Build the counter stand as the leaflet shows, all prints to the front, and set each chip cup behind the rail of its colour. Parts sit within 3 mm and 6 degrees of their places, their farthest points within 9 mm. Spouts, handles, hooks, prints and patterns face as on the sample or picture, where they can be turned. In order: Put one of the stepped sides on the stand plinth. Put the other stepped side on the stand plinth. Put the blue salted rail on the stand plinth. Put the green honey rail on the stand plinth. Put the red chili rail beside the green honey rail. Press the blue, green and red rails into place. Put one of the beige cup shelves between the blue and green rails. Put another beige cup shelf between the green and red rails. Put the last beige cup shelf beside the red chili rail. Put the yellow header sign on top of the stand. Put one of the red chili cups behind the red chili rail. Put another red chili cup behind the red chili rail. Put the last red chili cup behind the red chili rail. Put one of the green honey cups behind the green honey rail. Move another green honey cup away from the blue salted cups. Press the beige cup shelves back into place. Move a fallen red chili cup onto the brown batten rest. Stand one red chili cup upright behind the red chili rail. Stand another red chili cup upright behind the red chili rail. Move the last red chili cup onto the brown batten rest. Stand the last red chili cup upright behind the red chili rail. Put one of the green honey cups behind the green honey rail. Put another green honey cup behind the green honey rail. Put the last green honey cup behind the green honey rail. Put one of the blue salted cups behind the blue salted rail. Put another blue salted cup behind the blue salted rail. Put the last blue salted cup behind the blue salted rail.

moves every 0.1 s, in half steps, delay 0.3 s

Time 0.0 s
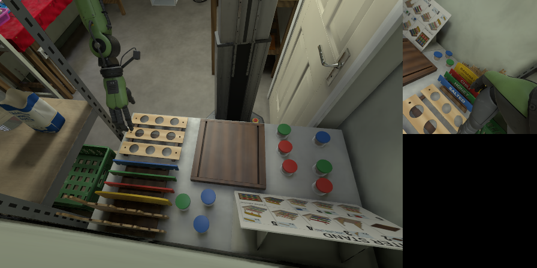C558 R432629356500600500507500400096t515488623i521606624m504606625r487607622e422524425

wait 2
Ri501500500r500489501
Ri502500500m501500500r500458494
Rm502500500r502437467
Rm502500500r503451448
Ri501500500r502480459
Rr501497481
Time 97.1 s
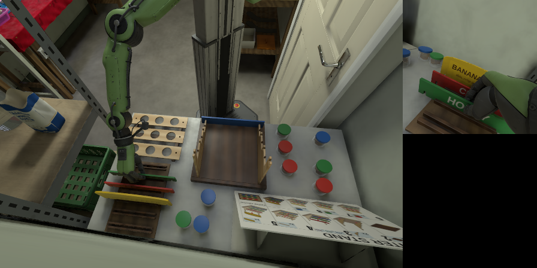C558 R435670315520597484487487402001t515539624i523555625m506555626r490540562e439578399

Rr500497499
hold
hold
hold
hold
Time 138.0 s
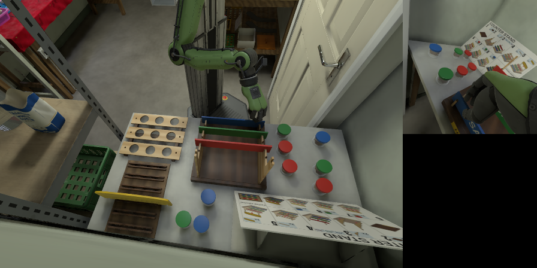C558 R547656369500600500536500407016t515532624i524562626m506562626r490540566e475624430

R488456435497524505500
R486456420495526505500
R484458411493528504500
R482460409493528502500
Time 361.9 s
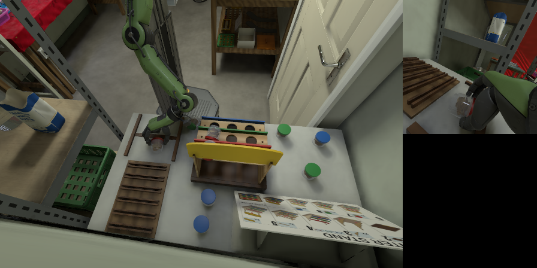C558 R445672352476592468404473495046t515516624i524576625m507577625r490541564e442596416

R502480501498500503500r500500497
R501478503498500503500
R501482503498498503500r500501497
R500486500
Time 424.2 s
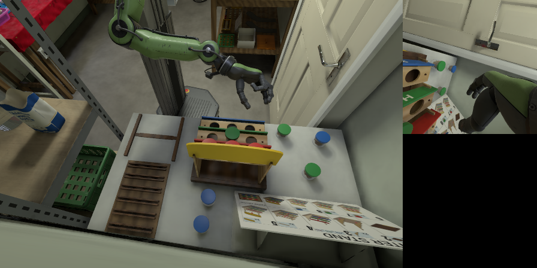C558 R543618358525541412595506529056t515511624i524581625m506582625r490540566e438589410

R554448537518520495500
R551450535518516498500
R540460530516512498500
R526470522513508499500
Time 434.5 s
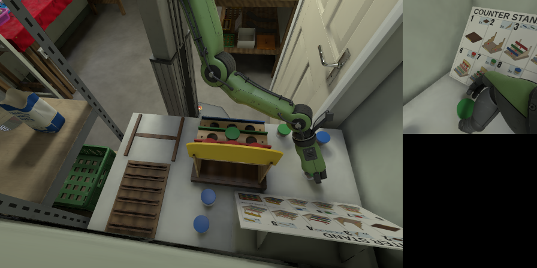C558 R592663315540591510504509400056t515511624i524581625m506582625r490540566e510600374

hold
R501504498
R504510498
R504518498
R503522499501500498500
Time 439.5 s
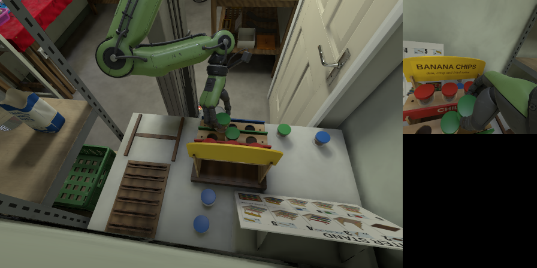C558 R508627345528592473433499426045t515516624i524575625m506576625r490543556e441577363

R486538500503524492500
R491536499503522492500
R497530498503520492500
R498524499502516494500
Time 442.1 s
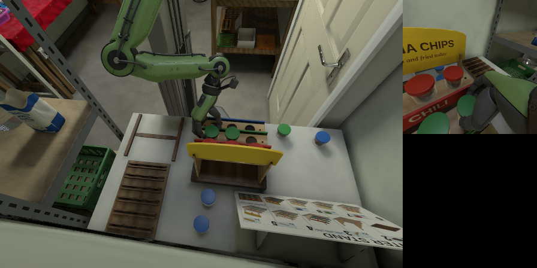C558 R502644344529591469414510449046t516515624i524575625m506577625r490543556e439585373

Rt500496500i500505500m500505500r500499502
Rt500498500m500503500r500499505
Rr500499506
R502496501i499501500r500499506
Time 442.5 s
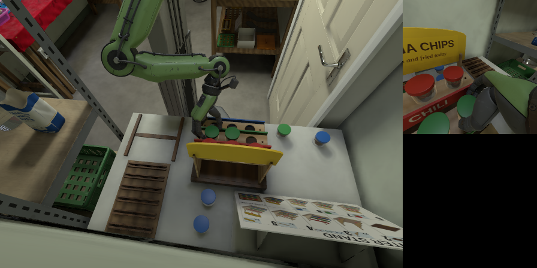C558 R502644344529591469414510449054t516511625i524580625m507581626r490543556e439585373

R502488501499500502500t499500500i499501500r500499505
R502480501497500501500r500499504
R500476500496500502500
R499482502498498503500
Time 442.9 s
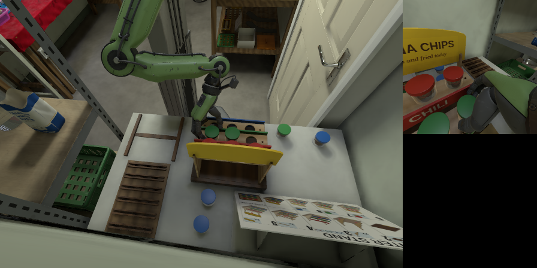C558 R502643344529591469414509449056t515511625i524582625m507582626r490541564e439585373

R502488501501494503500
R503494502501492503500
R503496502502492504500
R505496503502492504500
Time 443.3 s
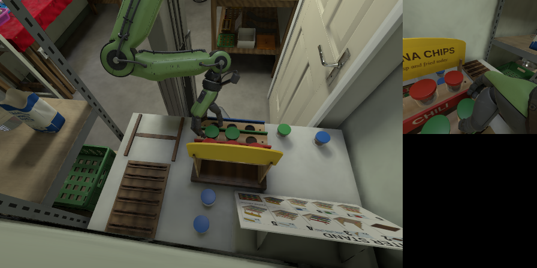C558 R503639344528591468415507448057t515511625i523582625m507582626r490540566e439584371

R505496503502492504500
R505496503502492504500
R505496503502492504500
R506494502502492504500
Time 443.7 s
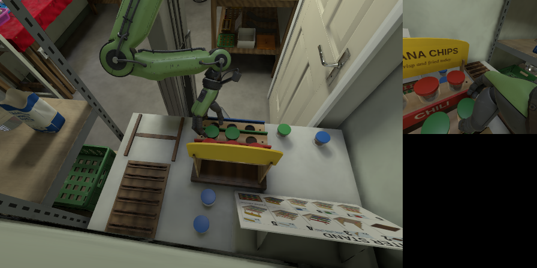C558 R503638345527592471418506443057t515511625i523582625m507582626r490540566e439584371

R506494502502492504500
R507496504502490504500
R507496504502490504500
R507496504502490504500
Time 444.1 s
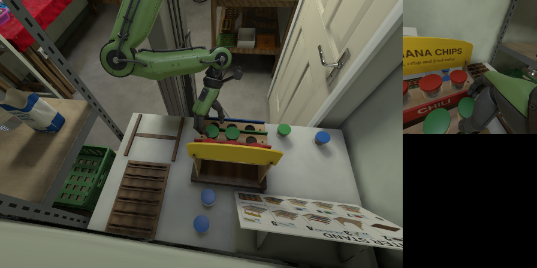C558 R505637346526593473421504438057t515511625i523582625m507582626r490540566e440584370

R509494504502488504500
R511494505502488504500
R513496506502488504500
R513496506502488504500
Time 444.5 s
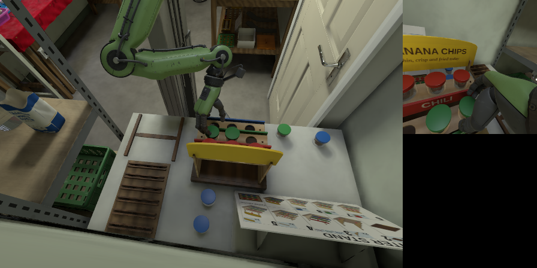C558 R506637346525594477426503432057t515511625i523582625m507582626r490540566e440584370

R514496504502486504500
R514496504502484504500
R514496504502484504500
R516494505502484504500
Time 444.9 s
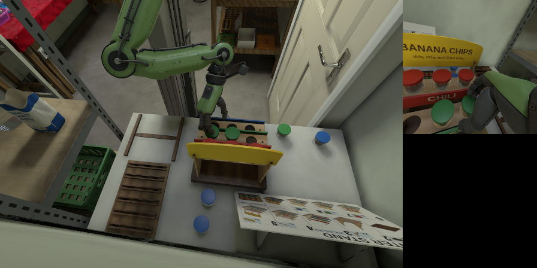C558 R509636348524595482433503426057t515511625i523582625m507582626r490540566e441584370

R518494505502484504500
R518496505503484502500
R518498505503484502500
R520496506502482504500
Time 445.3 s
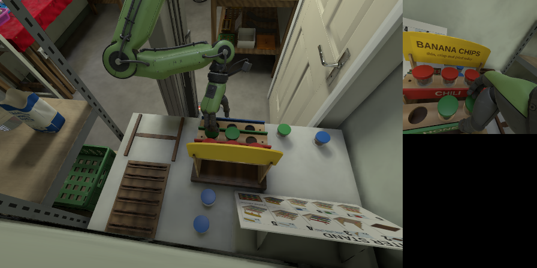C558 R512635349524596487442503419057t515511625i523582625m507582626r490540566e442585369

R520496506502482504500
R521496504502482504500
R523498505502482504500
R523498505503480502500
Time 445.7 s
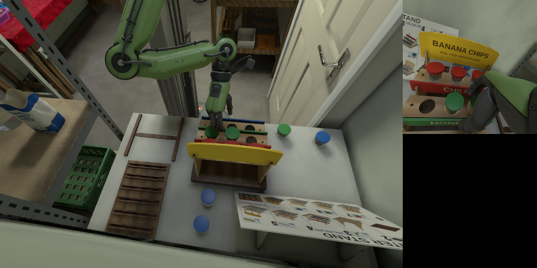C558 R516634350523597491453503412057t515511625i523582625m507582626r490540566e443586369

R523500505502480501500
R523500505502480501500
R524500506501480503500
R526500505501480503500
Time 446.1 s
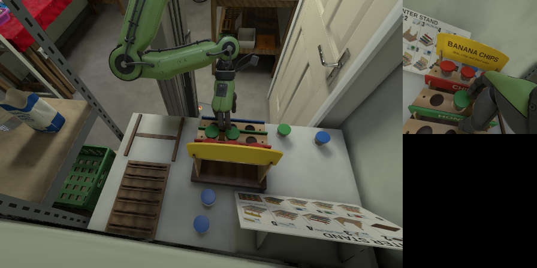C558 R520634351521598496465504406057t515511625i523582625m507582626r490540566e445587370

R526500505501480503500
R524502506502482501500
R523502505502482501500
R524502504500482500500
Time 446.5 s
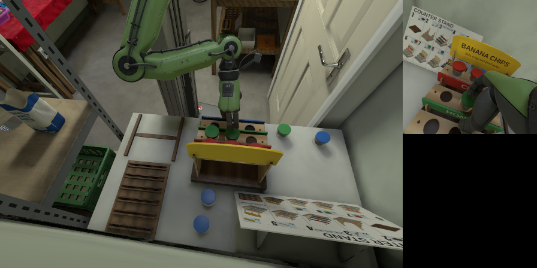C558 R525634352520598500479504402057t515511625i523582625m507582626r490540566e447589371

R524504504500482500500
R526506505502480501500
R527506506501480503500
R529506507499478502500
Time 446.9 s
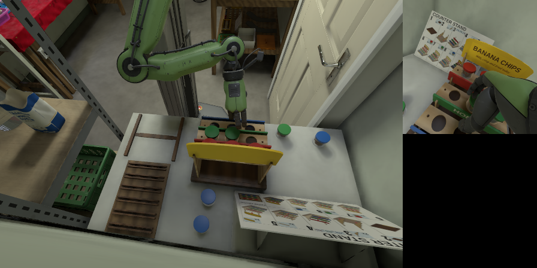C558 R530634353519598503492505400057t515511625i523582625m507582626r490540566e449592372

R532508506500476500500
R534512506499474502500
R539514506499472502500
R541514507497470501500
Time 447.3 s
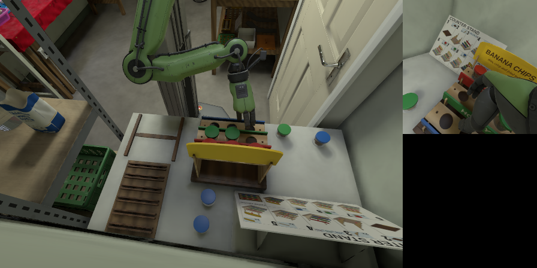C558 R536636354517598506508505400057t515511625i523582625m507582626r490540566e452595375

R541514507497472501500
R538516508497474501500
R536516507496474500500
R532514506496476500500
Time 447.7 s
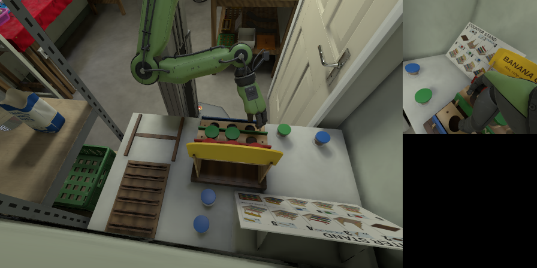C558 R544639355514599508528504404057t515511625i523582625m507582626r490540566e456600379

R530514505496478500500
R528514504494480501500
R528514504494480501500
R527514506494480501500
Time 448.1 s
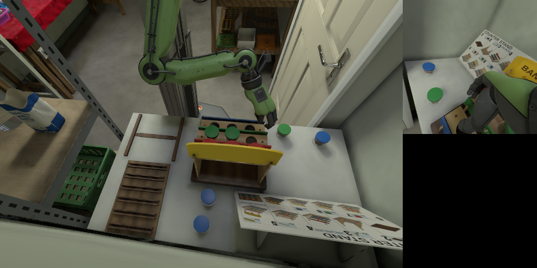C558 R551642357512599507544501410057t515511625i523582625m507582626r490540566e460603383

R527516506494480501500
R533518505493478500500
R534520506492476502500
R534522506489474502500
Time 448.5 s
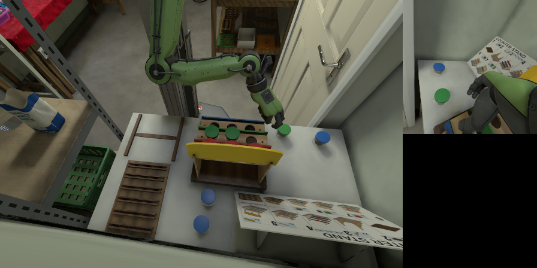C558 R557646358510599505557498418057t515511625i523582625m507582626r490540566e464606386

R534522506489474502500
R533522505489476502500
R530520505489478502500
R526518505491480503500
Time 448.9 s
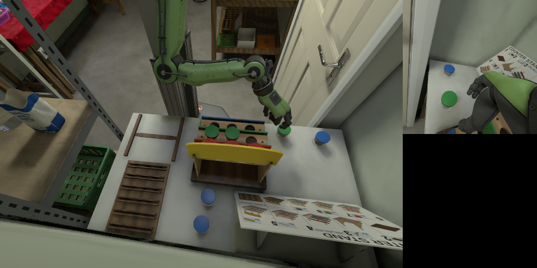C558 R564650358508600499571494430057t515511625i523582625m507582626r490540566e470609390

R524518504491482503500
R522518502489482502500
R521518504489482502500
R519518503489482502500
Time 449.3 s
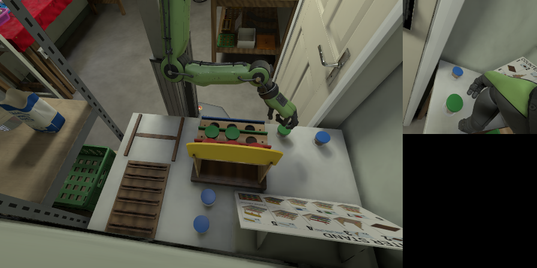C558 R570654359506600493581491442057t515511625i523582625m507582626r490540566e475611393

R518518502490482505500
R514516504491486503500
R508508503494492501500
hold
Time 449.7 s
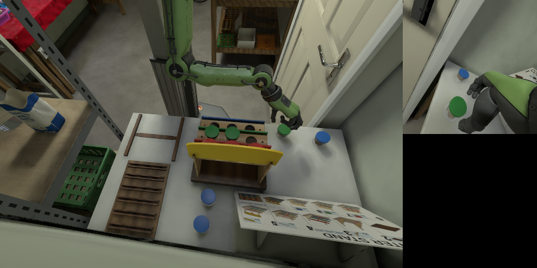C558 R574658359505599486588489454057t515511625i523582625m507582626r490540566e478612396

hold
R504506500496494502500
R509512501492488505500
R511514502491486503500
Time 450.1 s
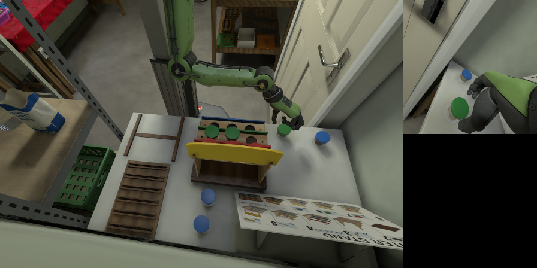C558 R575659359505599484590489458057t515511625i523582625m507582626r490540566e479612396

R508514503492488505500
R505512503493490503500
R504510500493492503500
hold
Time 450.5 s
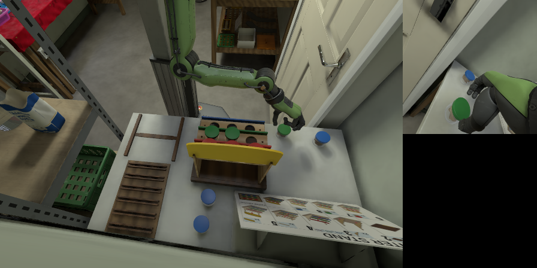C558 R576662359504598479594489466057t515511625i523582625m507582626r490540566e481613397

hold
R501500503500500500500
hold
hold
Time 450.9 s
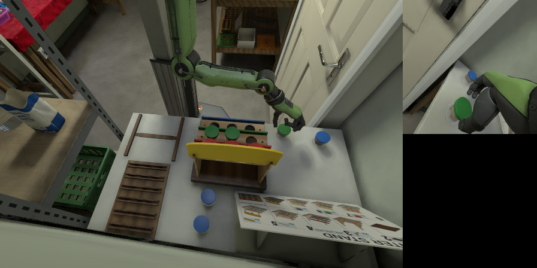C558 R577663359503597476595490470057t515511625i523582625m507582626r490540566e482613398

hold
R501510498
R502522497
R502526497
R501524498500500500500
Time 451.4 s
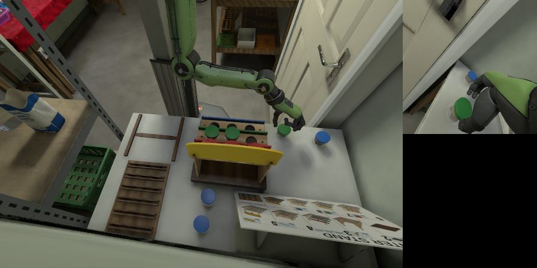C558 R577664359503597477595490470057t515511625i523582625m507582626r490540566e482613398

R500514500
hold
hold
R499500502500500500500t500504500i500496500m500495500
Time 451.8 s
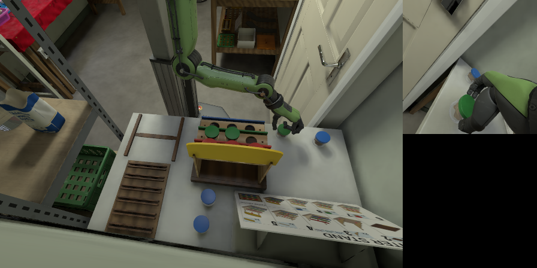C558 R577668359503597477595490470057t515511625i523582625m507582626r490540566e483613398

Rt500505500i500495500
Ri500495500m500495500
Rt500504500i500495500m500495500
Rt500499500i500495500m500498500
Rt500501499i501500500
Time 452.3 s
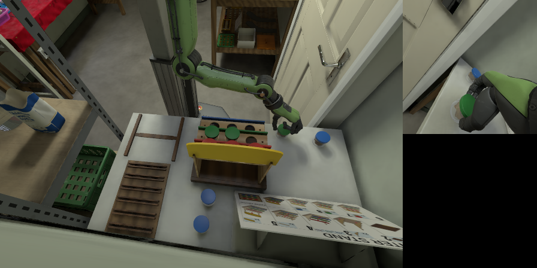C558 R577668359503597477595490470048t515514625i523578625m507578626r490540566e483613399

Rt501507499i500499500m500498499r500500499
Rt501512499i500498500m500496499r500500497
R500498500t501513498i499495499m500494498
R500488500t500511499r500500497
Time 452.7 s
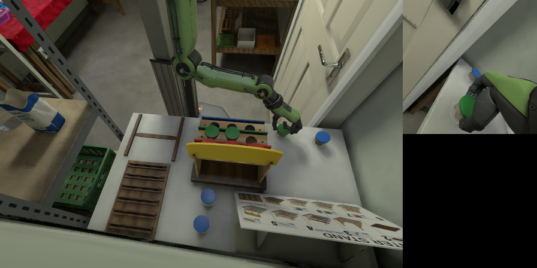C558 R577668359503597477595490470047t515514624i524576625m507576626r490540566e483613399

R498472499498502499500t500512498i499493499m500492498r500500497
R491448496500504493500t500512499r500500497
R478428493500508488500m500493499r500500497
R465414487500512488500
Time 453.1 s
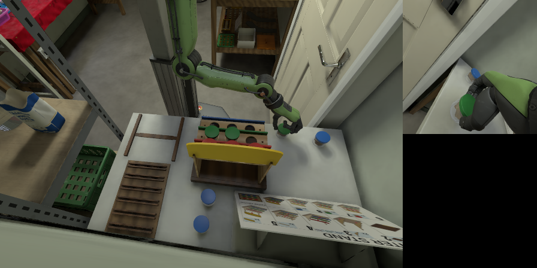C558 R577666359504597477595489470045t515516624i524576625m507576625r490540562e482613398

R457412482499512490500t501513498i500495499r500501497
R450412477498512492500
R445418474497512493500
R439428470497512498500r500501499
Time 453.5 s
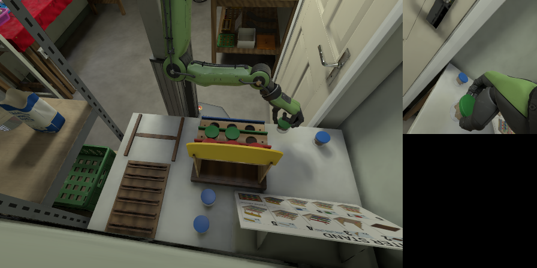C558 R571649356510597476591482463045t515515625i524575625m507575625r490541558e472610392

R431444463496514502500
R423470457497514508500
R420494455499516513500r499501499
R424516456501518513500
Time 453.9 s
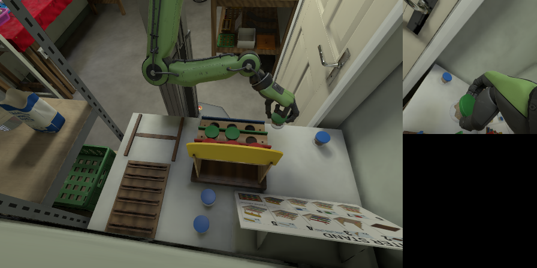C558 R558634350510596473587479456045t515515624i524575625m507575626r490542556e458599376

R434528462503518509500
R454530475506514506500
R474524485505512503500
R489514495
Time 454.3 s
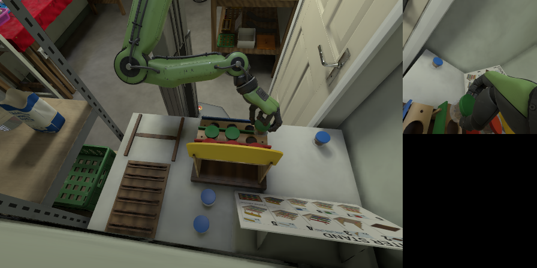C558 R542636341499596473583486446045t515515624i524575625m507575626r489543556e448583363

hold
R500500500
hold
hold
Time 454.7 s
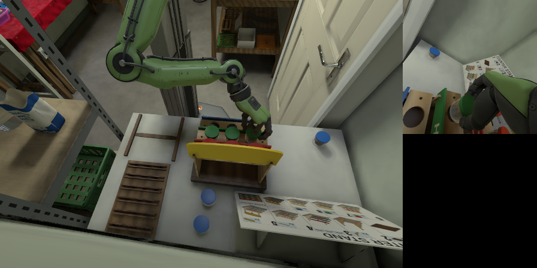C558 R538640339496597476580488441045t515515624i524575625m507575626r489543555e447582362

hold
R501506498
R502512497
R502516497
R501516498502500501500
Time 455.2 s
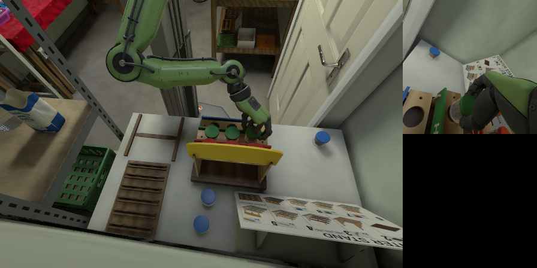C558 R538640339496597476580488441045t515515624i524575625m507575626r489543555e447582362

R500516500
R500514500
R502508501
hold
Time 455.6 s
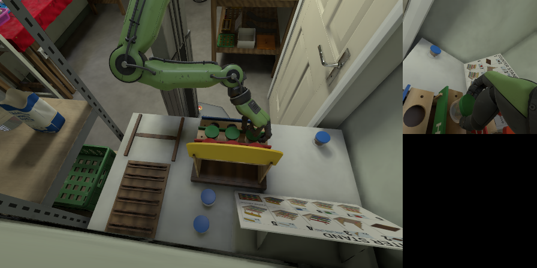C558 R539643339496597476580489441045t515515624i524575625m507575626r489543555e448585365

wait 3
Rt501506500i499497500m500497500
Rt501500500i500500501m500499500
Rt500499500i500501500m500501500
Rt500497500i500503500m500503500
Rt500497500i500504500m500504500
Rt500496500i500505500m500505500r500499502
R500500500t500499500r501498506
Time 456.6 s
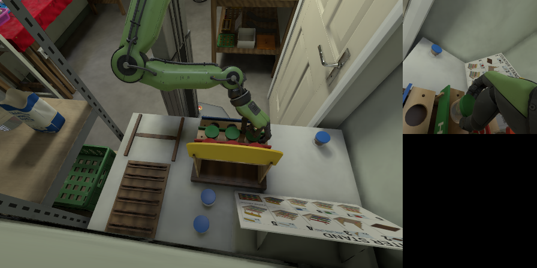C558 R539644339496597477580489441048t515514624i524576625m507577626r489543555e448586366

Rr501498508
R500492500
R500480500498500499500r500499504
R502470501497500498500m499500499
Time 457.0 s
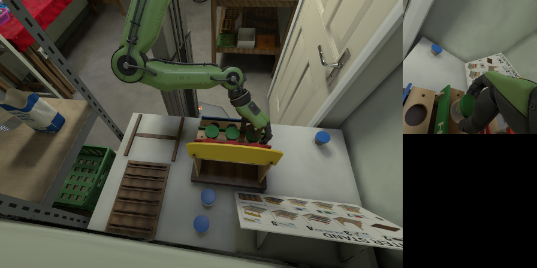C558 R539644339496597477580489441056t515511624i524582625m507582626r490541560e448586366

R505464503496500500500r500500502
R519466508494500501500
R537474512494498501500
R558486516497496501500
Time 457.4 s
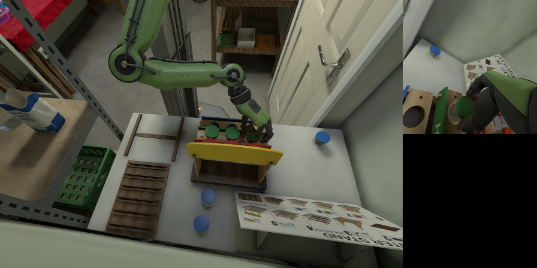C558 R539640339497597475580488441056t515511624i524582625m506582625r490540565e448582362

R578496520500494500500
R594508520501490498500
R603520517504488498500
R606530514504486498500
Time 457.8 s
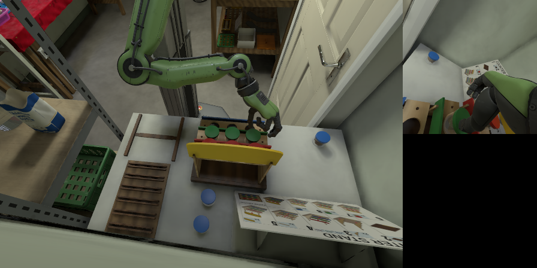C558 R548635341497596473581487443056t515511624i524582625m506582625r490540566e457595370

R606536514503484499500
R606542514503482502500
R605544511503482502500
R603546510501482503500
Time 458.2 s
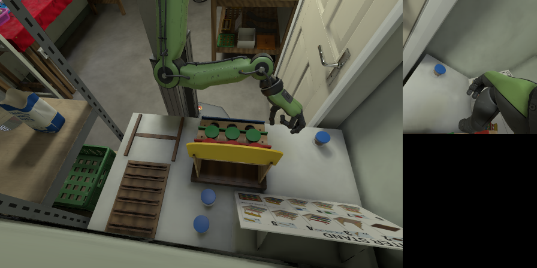C558 R569640345500597475586488450056t515511624i524582625m506582625r490540566e479608383

R599546509500482504500
R592546509500482504500
R586544508498482506500
R572542506499484509500
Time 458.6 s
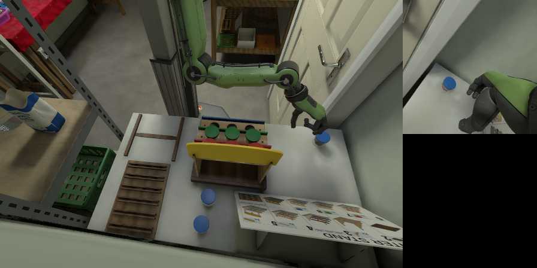C558 R591650347500597476592491462056t515511624i524582625m506582625r490540566e502610390

R559540505498484511500
R540534504497488508500
R523524505498490506500
R508514503
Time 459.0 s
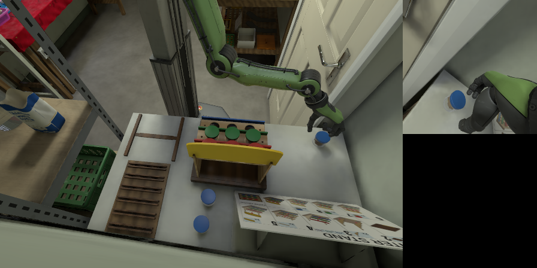C558 R608659348497597476596496473056t515511624i524582625m506582625r490540566e520605391

R503504499499498502500
hold
hold
hold
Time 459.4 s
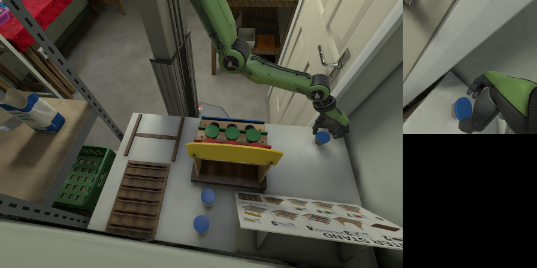C558 R612663349495597475598500479056t515511624i524582625m506582625r490540566e524602391

R500506500
R500512500
R501520498
R501522498
R498520499
